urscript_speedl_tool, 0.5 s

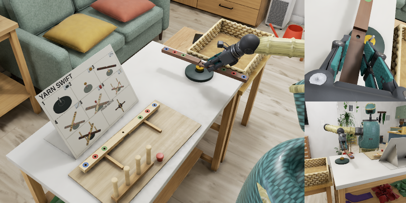R 289 932 1254, -57 74 37, 55 1 83, 31. Base. Camera 1051, 0 68 73, 100 -1 0

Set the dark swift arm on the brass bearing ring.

speedl(in_tool([-0.003, 0.015, 0.008, -0.03, 0.00, 0.04]), a=5)
rq_move(210)
set_base([0.000, 0.000, 0.000])
